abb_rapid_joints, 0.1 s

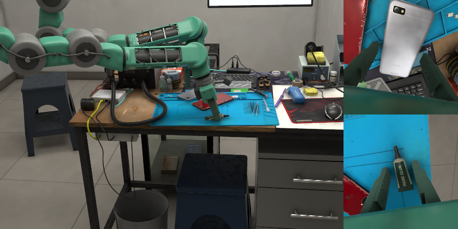R joints -37 52 22 8 151 78 1, 602 178 9, 29 8 -95, 26 -97 0, 42. L joints 17 -13 77 36 45 -126 -95, 479 386 29, 0 0 -100, -85 53 0, 82. Torso joints 199. Base. Camera 859 -1281 707, -25 87 -42, 96 26 -5
T_ROB_R: MoveAbsJ [-36.6,52.1,22.3,8.4,151.0,78.3,1.4], vmax, fine, tool0;
T_ROB_R: g_MoveTo 41.7;
T_ROB_L: MoveAbsJ [17.4,-12.8,77.4,36.1,44.5,-126.0,-95.1], vmax, fine, tool0;
T_ROB_L: g_MoveTo 82.1;
Set_torso [199.0];
Set_base [0.0,0.0,0.0];

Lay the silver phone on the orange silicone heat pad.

T_ROB_R: MoveAbsJ [-36.6,51.9,22.5,8.4,150.9,78.3,1.4], vmax, fine, tool0;
T_ROB_R: g_MoveTo 44.1;
T_ROB_L: MoveAbsJ [17.4,-13.1,76.0,36.7,43.3,-124.0,-96.4], vmax, fine, tool0;
Set_base [-0.1,0.0,0.0];
